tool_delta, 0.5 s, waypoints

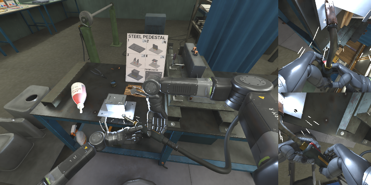R 59 499 246, -19 56 -81, 52 75 40, 31, tips 14 24 124, 21 69 126, 4 70 125, -13 71 122, -28 63 108. L 24 516 279, 84 -54 1, -50 -78 -37, 37, tips 15 -15 124, 24 -66 125, 7 -67 124, -10 -40 58, -21 -40 53. Base. Head -8 42. Camera 610, 0 70 71, 100 0 0

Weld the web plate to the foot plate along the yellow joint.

R503497499500501501485t505542482i499474490m501484494r500493499l500501500 L500500497501500500486t505453483i497522492m498520491r499498498l500499499 B500500500
